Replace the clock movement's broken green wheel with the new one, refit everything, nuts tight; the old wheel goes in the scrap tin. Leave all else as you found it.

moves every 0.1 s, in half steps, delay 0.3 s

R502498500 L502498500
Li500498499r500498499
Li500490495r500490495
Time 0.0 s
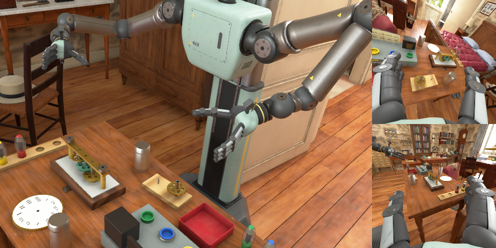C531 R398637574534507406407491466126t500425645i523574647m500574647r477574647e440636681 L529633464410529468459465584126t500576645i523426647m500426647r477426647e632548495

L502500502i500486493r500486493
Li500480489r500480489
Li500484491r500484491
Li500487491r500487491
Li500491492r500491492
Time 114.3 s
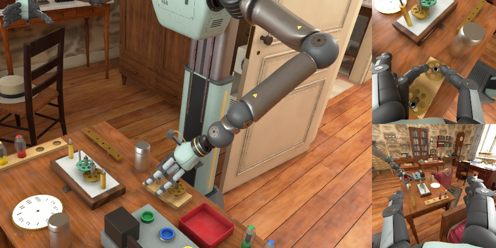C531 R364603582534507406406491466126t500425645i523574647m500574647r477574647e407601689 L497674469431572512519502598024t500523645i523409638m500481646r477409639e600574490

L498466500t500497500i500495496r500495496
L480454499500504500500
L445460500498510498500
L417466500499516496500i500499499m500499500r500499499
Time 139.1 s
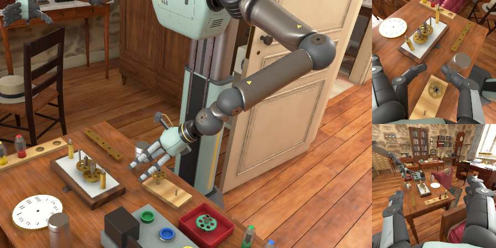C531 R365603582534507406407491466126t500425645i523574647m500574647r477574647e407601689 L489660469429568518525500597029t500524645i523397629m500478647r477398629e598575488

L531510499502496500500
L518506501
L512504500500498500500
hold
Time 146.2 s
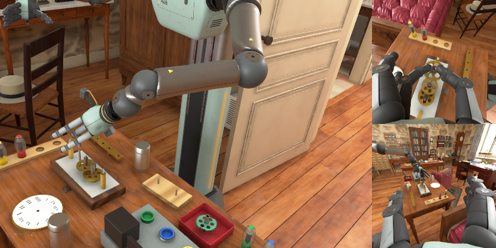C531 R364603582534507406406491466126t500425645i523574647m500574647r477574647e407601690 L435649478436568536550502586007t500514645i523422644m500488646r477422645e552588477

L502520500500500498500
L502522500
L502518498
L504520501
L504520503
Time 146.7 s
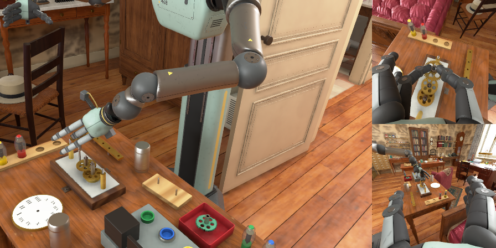C531 R364603582534507406406491466126t500425645i523574647m500574647r477574647e407601690 L435652478436568536550501586007t500514645i523422644m500488646r477422645e551589477

L504514503
hold
hold
hold
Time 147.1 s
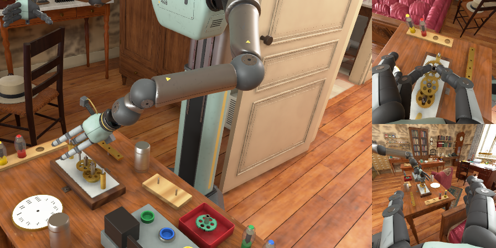C531 R364603582534507406406491466126t500425645i523574647m500574647r477574647e407601690 L435657478436568536550501586007t500514645i523422644m500488646r477422645e550591478

L502518500
L502538500
L504544501
L504540501
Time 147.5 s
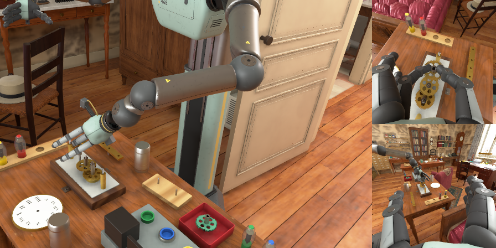C531 R364603582534507406406491466126t500425645i523574647m500574647r477574647e407601690 L435657478436568536550501586007t500514645i523422644m500488646r477422645e550591478

L504532501
L504522501
L504512501
hold
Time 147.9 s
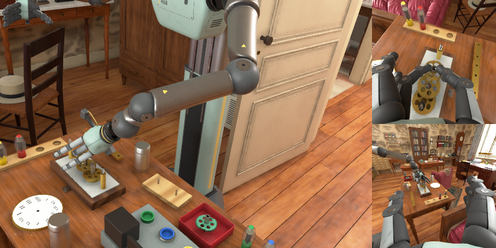C531 R364603582534507406406491466126t500425645i523574647m500574647r477574647e407601690 L435667478436568536550501586007t500513645i523422644m500488646r477422645e548594480

hold
Lt500496499m500506498
Lt500501500m500501500
Lm500499500
Lt500501500
Lt500501500m500499500
Lt500502500i500498499r500498499
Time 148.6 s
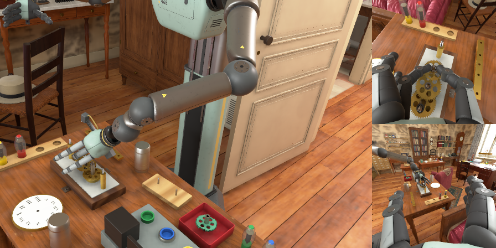C531 R364603582534507406406491466126t500425645i523574647m500574647r477574647e407601690 L435669478436568536550501586010t500514645i523422644m500486647r477422645e548596480

Lt500506500i500497499m500495500r500497499
Lt500510500i500488494m500493500r500487493
Lt500511500i500486492r500485491
Lt500510500i500486492r500486492
Lt500505500i500488492r500487491
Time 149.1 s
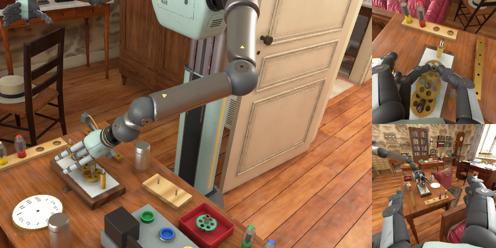C531 R364603582534507406406491466126t500425645i523574647m500574647r477574647e407601690 L435669478436568536550501586014t500516644i523420644m500484647r477420644e548596480

Lt500499500i500490493r500490492
L502492500i500493494
L502482500
L502472500t500503501m500495500r500498498
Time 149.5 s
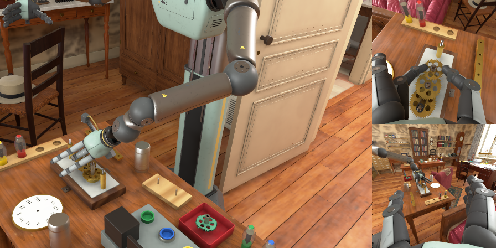C531 R364603582534507406406491466126t500425645i523574647m500574647r477574647e407601690 L435669478436568536550501586029t500526645i523403634m500479647r477403634e548596480

L502466500t500508501m500491500
L502470500t500508500m500491500r500499499e503482492
L502484500
L502494500
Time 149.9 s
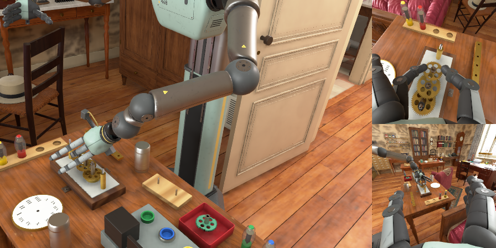C531 R364603582534507406406491466126t500425645i523574647m500574647r477574647e407601690 L435665478436568536550501586030t500525645i523398630m500477647r477398630e548595480

hold
Lt500501500
Lt500503501i500501501m500498500r500501501
Lt500513504i500508507m500487503r500508507
Lt500525504i500518513m500472503r500518513
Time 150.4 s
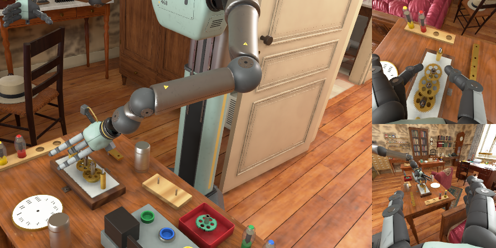C531 R364603582534507406406491466126t500425645i523574647m500574647r477574647e407602690 L435662478436568536550501586044t500532645i523398629m500470647r477398629e549592479

Lt500535501i500525515m500467501r500525515
Lt500532498i500522512m500469497r500522512
Lm500480496
Lt500514496
hold
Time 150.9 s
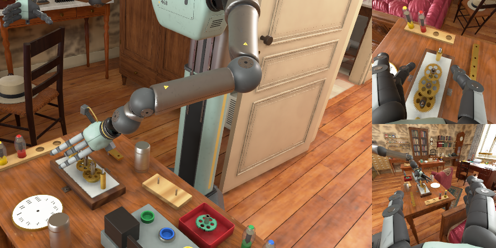C531 R364603582534507406406491466126t500425645i523574647m500574647r477574647e407602690 L435662478436568536550501586087t500551649i523413640m500446650r477412640e549592479

hold
L507498517471528506500t500499499i500504500m500503500r500504500
L511496536442556511500t500494500i500508500m500507500r500508500
L510496544431572512500t500491500i500510500m500510500r500510500
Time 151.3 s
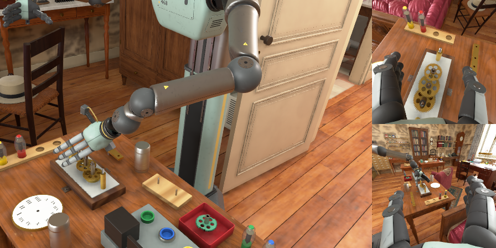C531 R364603582534507406406491466126t500425645i523574647m500574647r477574647e407602690 L435662478436568536550501586126t500573646i523425647m500427647r477425646e549592479

L511498544434576510500t500489500i500510500m500511500r500510500
L510500544436578510500t500491500i500510500m500511500r500510500
L512504542438582509500t500492500i500511500m500511500r500511500
L512506542441586505500t500494500i500511500m500511500r500512500e458464494
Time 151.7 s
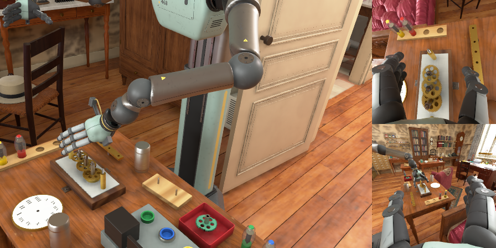C531 R364603582534507406406491466126t500425645i523574647m500574647r477574647e407602690 L436663485445577532578534552114t500568645i523435647m500435647r477435647e547586477

L511506544445588504500t500494500i500511500m500511500r500512500e452462495
L510508542449588502500t500494499i500511500m500511500r500512500e450466498
L510512540453588501500t500493499i500511500m500511500r500511500
L510514540456592497500t500492499i500511500m500512500r500512500
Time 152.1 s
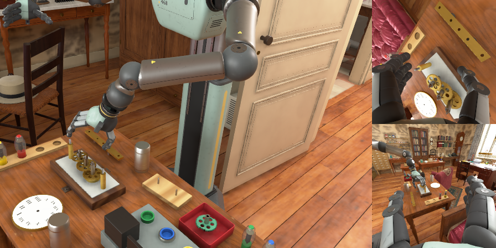C531 R364603582534507406406491466126t500425645i523574647m500574647r477574647e407602690 L439664493458588524586547478093t500559646i523447647m500448647r477448647e540579475

L510516540460594496500t500491500i500512500m500512500r500512500
L510518540464596495500t500490500i500512500m500512500r500512500
L510522538467594493500t500489500i500512500m500511500r500511500e428474519
L509522536471596492500t500490500i500505500m500505500r500505500e423472525
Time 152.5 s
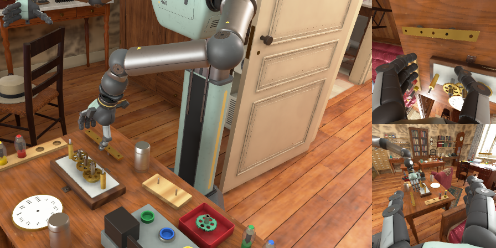C531 R364603582534507406406491466126t500425645i523574647m500574647r477574647e407602690 L441667501471594517555531423075t500552645i523458647m500459647r477459647e532575476

L509522534475596488500t500490500i500505500m500504500r500505500
L509520532480586487500t500489500
L508516526485570490500t500488500r500502500
L507512519491554493500t500497499i500503499m500503499r500502499
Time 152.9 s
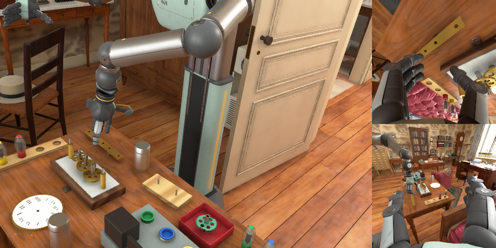C531 R364603582534507406406491466126t500425645i523574647m500574647r477574647e407602690 L442671508485599508490507401052t500542645i523471647m500472647r477472647e517570480

L506508513495538493500t500499500i500501500m500501500r500500499
L505506509497526495500t500498500r500499500
L505504505498516498500t500498500i500501500r500500501
L504500503498508498500t500494499i500502499m500502499r500502500
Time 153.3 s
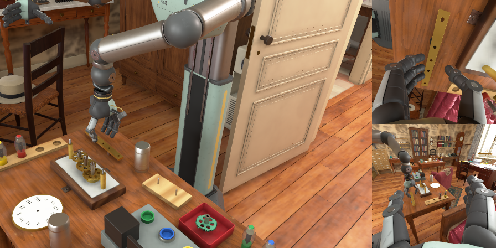C531 R364603582534507406406491466126t500425645i523574647m500574647r477574647e407602690 L444676514498600501437500422039t500531645i523474647m500474647r477475646e503567486

Lt500498500i500500499m500500499r500501500
Lt500498500i500501500m500501500
Li500499500m500499500r500499500
hold
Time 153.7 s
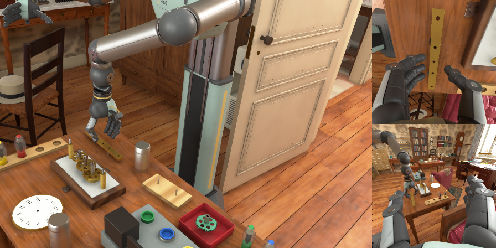C531 R364603582534507406406491466126t500425645i523574647m500574647r477574647e407602690 L444676515500600500429500430038t500530645i523475647m500474647r477474647e502567488

Li500499500m500499500
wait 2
L504514501t500499500
L504528501t500495499i500502500m500502500r500503500
L504532501t500499500i500501500m500501500r500501500
L504528501t500497500r500501500
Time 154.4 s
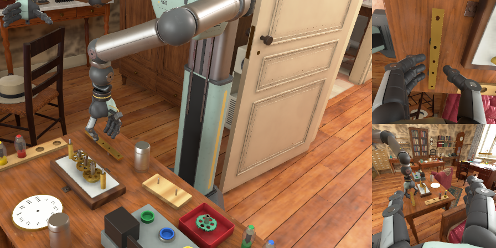C531 R364603582534507406406491466126t500425645i523574647m500574647r477574647e407602690 L444677515500600500429500430036t500528645i523474646m500474646r477474646e501567488

L504524501t500490497i500505499m500505499r500505499
L504518501t500500501i500499500m500499500r500500501
L502510500t500493498i500504499m500504499r500504499
L502502500t500504502i500499501m500499501r500499501
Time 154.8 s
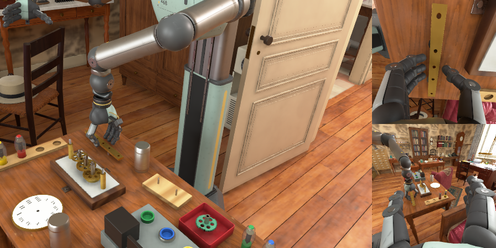C531 R364603582534507406406491466126t500425645i523574647m500574647r477574647e407602690 L444683515501600500429500430032t500525645i523475646m500475646r477476646e501571489

Lt500503501r500499500
Lt500501501i500499501m500500501r500501500
Lt500496500i500504500m500504500r500505500
Li500505500m500505500
Lt500495500i500505500m500505500r500505500
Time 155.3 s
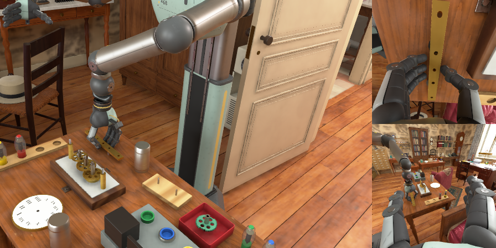C531 R364603582534507406406491466126t500425645i523574647m500574647r477574647e407602690 L444685515500600500429500430028t500523645i523477646m500477646r477478647e500573489

Lt500499500i500505500m500505500
Lt500495498i500502499m500502499r500502499
Lt500488495i500505498m500505498r500506498
Lt500481491i500508496m500508496r500510496
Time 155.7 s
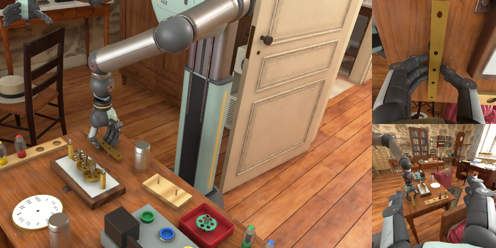C531 R364603582534507406406491466126t500425645i523574647m500574647r477574647e407602690 L444685515500600500429500430021t500520645i523481647m500481647r477482647e500573489

Lt500481492
L502494500i500510497m500510497r500511496
L502490500
L502478500e500484498
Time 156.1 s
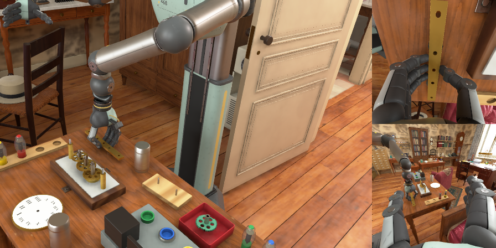C531 R364603582534507406406491466126t500425645i523574647m500574647r477574647e407602690 L444686515500600500429500430017t500517644i523482646m500483646r477483646e500573489

L502466500e501474496
L502466500
L504474501
L502482500
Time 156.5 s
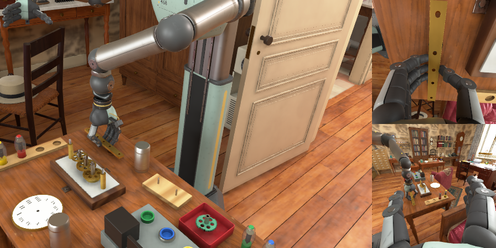C531 R364603582534507406406491466126t500425645i523574647m500574647r477574647e407602690 L444682515500600500429500430016t500517644i523482646m500483646r477483646e501570489

hold
hold
hold
L504486476
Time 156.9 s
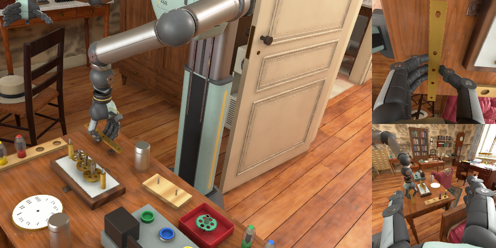C531 R364603582534507406406491466126t500425645i523574647m500574647r477574647e407602690 L444678515500600500429500430016t500517644i523483646m500483646r477483646e501568488

L504472450
L503460426
L504454410502502500500
L505452404
L504452406
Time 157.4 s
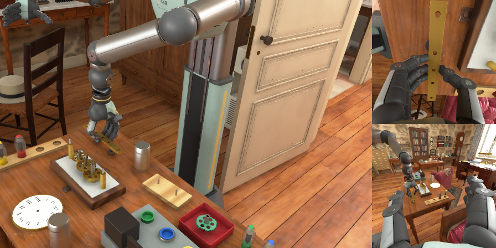C531 R364603582534507406406491466126t500425645i523574647m500574647r477574647e407602690 L444676510500600500429500430016t500517644i523482646m500483646r477483646e503566487

L501454411
L503462426
L504472446
L503480466
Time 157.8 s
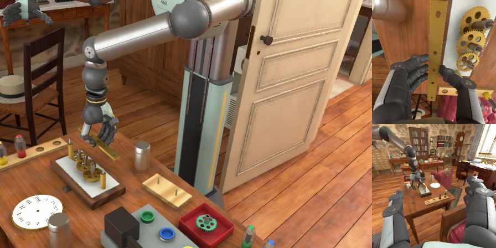C531 R364603582534507406406491466126t500425645i523574647m500574647r477574647e407602690 L445665488500600501429501430016t500517644i523483646m500483646r477483646e510558482

L501486480
L502492490
L503494496
L504496499
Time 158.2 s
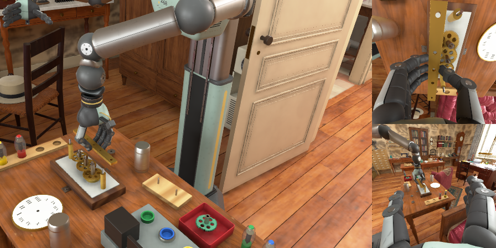C531 R364603582534507406406491466126t500425645i523574647m500574647r477574647e407602690 L445660477500600501429501430016t500517644i523483646m500483646r477483646e511555482

hold
L504498501500502500500
hold
hold
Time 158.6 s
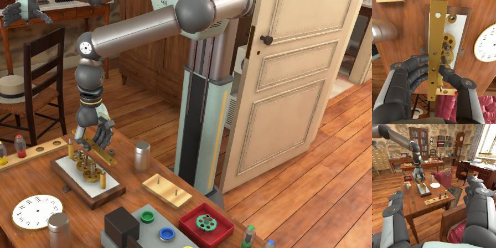C531 R364603582534507406406491466126t500425645i523574647m500574647r477574647e407602690 L445659476500600501429501430016t500517644i523483646m500483646r477483646e512555482

L490494488
L479494477498500498500
L480498475499500496500
L485504481
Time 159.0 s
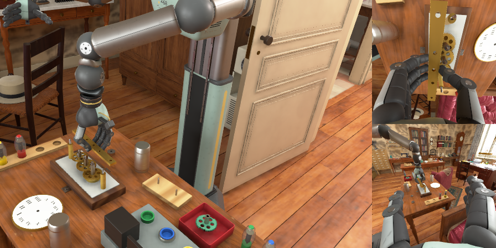C531 R364603582534507406406491466126t500425645i523574647m500574647r477574647e407602690 L444659475501600501428501431016t500517644i523483646m500483646r477483646e510555482

L494508489
L503512496
L506514501
L504516501
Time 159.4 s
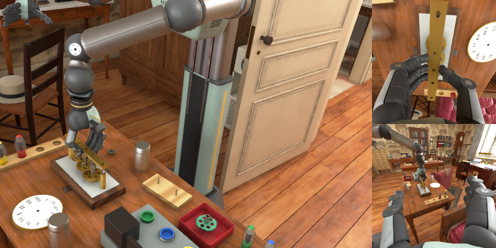C531 R364603582534507406406491466126t500425645i523574647m500574647r477574647e407602690 L440660471503600501428502431016t500517644i523483646m500483646r477483646e504557486

L502518500
L502518500e487510506
L504510501e489502504
L504500501
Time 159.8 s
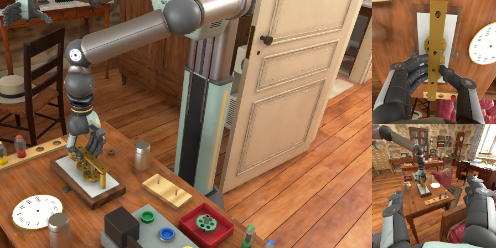C531 R364603582534507406406491466126t500425645i523574647m500574647r477574647e407602690 L440664471503600501428502431016t500517644i523483646m500483646r477483646e504559486

hold
hold
L504500501t500487495i500508497m500507497r500508497
Lt500496498i500503499m500503499r500503499
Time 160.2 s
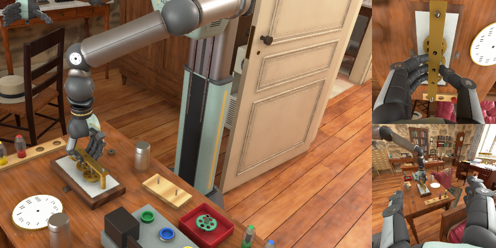C531 R364603582534507406406491466126t500425645i523574647m500574647r477574647e407601690 L440666471502600501428502431016t500517644i523482646m500483646r477483646e503560486

Lt500501500i500499500m500499500r500499500
hold
Li500499500m500499500r500499500
Lt500501500i500499500m500499500r500499500
Lt500503500i500497500m500497500r500497500
Lt500504500i500496500m500495500r500495500
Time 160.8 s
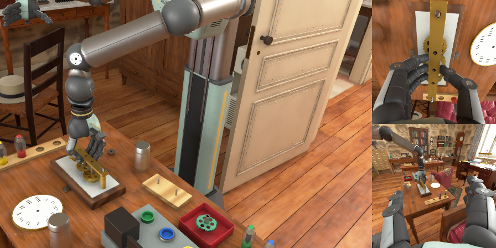C531 R364603582534507406406491466126t500425645i523574647m500574647r477574647e407601690 L440666471502600501428502431020t500519644i523481646m500481646r477482646e503560486

Lm500496500r500497500
Lt500503500r500497500
hold
L502488500t500502501i500499500
L502476500t500503501i500498500m500498500r500498500
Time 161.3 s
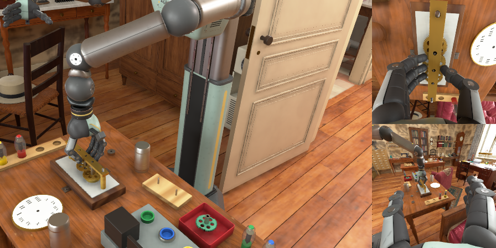C531 R364603582534507406406491466126t500425645i523574647m500574647r477574647e407601690 L440666471502600501428502431028t500523644i523477646m500477646r477478646e503560486

L504468501t500507501i500494500m500494500r500494500
L504466501t500507500i500493500m500493500r500493500
L504478501t500506500
L502490500
hold
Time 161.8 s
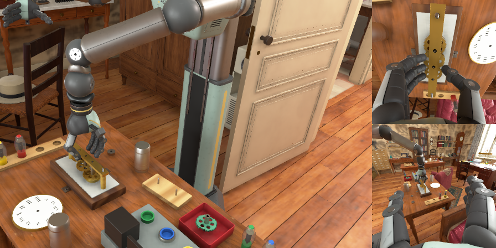C531 R364603582534507406406491466126t500425645i523574647m500574647r477574647e407601690 L440661471502600500428502431035t500527645i523474647m500474646r477474646e504556486

hold
Lt500501500r500499500
Lt500507502i500490502m500494502r500489502
Lt500521504i500469502m500480504r500470503
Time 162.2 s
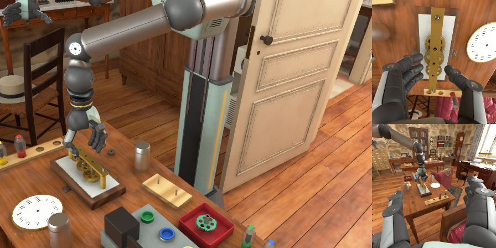C531 R364603582534507406406491466126t500425645i523574647m500574647r477574647e407601690 L440659471502600501428502431044t500531645i523470647m500470646r477470646e504556486

Lt500535502i500446494m500465502r500445493
Lt500534499i500439481m500463498r500445486
Lt500528496i500458483m500474496r500457481
Lt500517496i500478486r500480488
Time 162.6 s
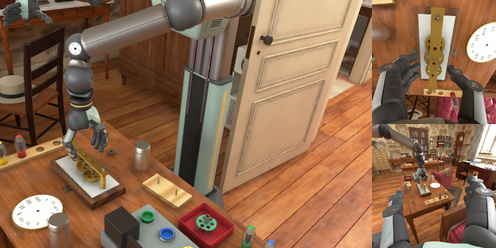C531 R364603582534507406406491466126t500425645i523574647m500574647r477574647e407601690 L440659471502600501428502431065t500542648i523452650m500458650r477452650e504556486

Li500491493r500488491
hold
hold
L501494522500486500500t500497500m500502500
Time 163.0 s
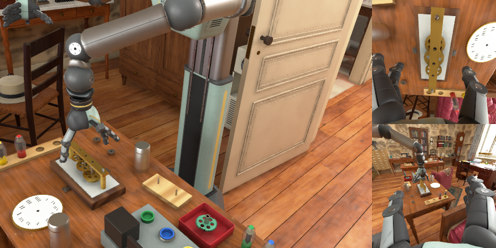C531 R364603582534507406406491466126t500425645i523574647m500574647r477574647e407601690 L440659471502600501428502431126t500572646i523401632m500427647r477402633e504556486

L499490548500470500500t500492500m500506500
L499486575498456500500t500489500m500509500
L496484592498446502500t500489500m500510500
L495494598500440502500t500491500m500510500
